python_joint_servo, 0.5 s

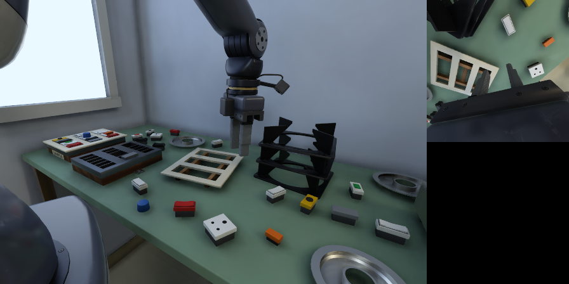R joints -12 33 93 1 55 28, 479 92 925, 0 1 -100, -27 -96 -1, 40. Torso joints 490. Base. Camera 181 -241 1085, 53 79 -32, 83 -56 1
arm.servo_j([-0.210, 0.571, 1.618, 0.010, 0.953, 0.481])
arm.gripper.move(0.040)
torso.move(0.490)
base.move(0.000, 0.000, 0.000)

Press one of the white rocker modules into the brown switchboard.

arm.servo_j([-0.044, 0.739, 1.504, 0.001, 0.898, 0.104])
